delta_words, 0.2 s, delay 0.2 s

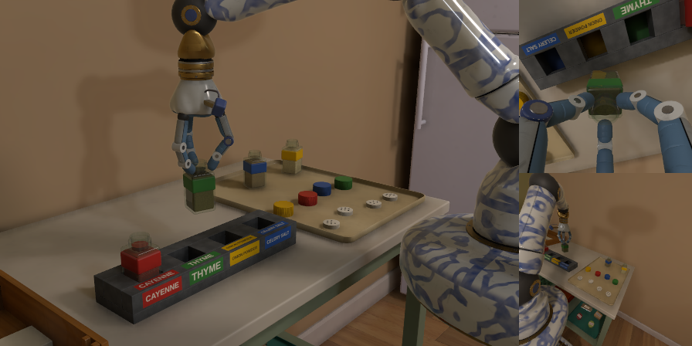R -106 271 945, -1 100 2, -100 -1 2, 29, tips 0 -22 146, 19 11 146, -21 11 146. Base. Camera 444, 0 29 96, 100 0 0

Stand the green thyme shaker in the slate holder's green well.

R left 14 down 12 near 94 ccw 16 close 15t500507497i490495496m510495495 B500500500
